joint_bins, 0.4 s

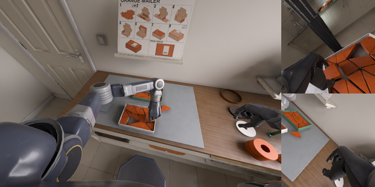R joints 106 101 -87 117 100 -50 1, 382 -378 262, 0 1 -100, 98 17 0, 12, tips 15 27 125, 15 65 125, 7 44 74, -10 40 66, -22 39 60. L joints 8 68 -86 62 101 -100 -117, 399 14 82, 0 0 -100, 99 13 0, 26, tips 15 -16 125, 15 -71 125, 7 -44 63, -10 -43 56, -22 -42 51. Torso joints 662. Base. Head 13 50. Camera 108 15 669, 63 15 -77, 23 -97 0

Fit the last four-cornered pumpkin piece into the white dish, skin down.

128 128 128 128 128 128 128 32 128 128 128 128 128 128 128 128 128 128 128 128 128 128 128 127 121 126 123 123 133 122 29 128 128 128 128 128 128 128 128 128 128 128 128 128 128 128 128 128 128 128 128 128
